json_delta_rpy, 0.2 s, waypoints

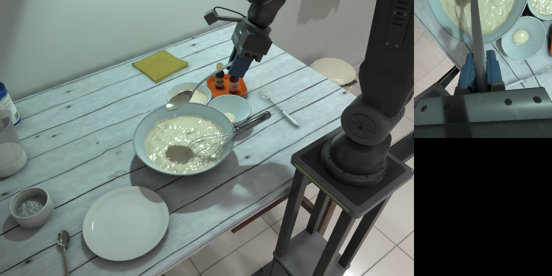R 309 84 1017, 9 38 -92, 89 -45 -10, 14. Camera -240 541 1506, 58 -39 -71, -57 -82 -1

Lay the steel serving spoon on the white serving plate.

{"arm": {"position": {"x": -25.4, "y": 41.4, "z": -20.7}, "rotation": {"roll": 7.2, "pitch": -2.6, "yaw": 0.3}, "grip": 0.00}}
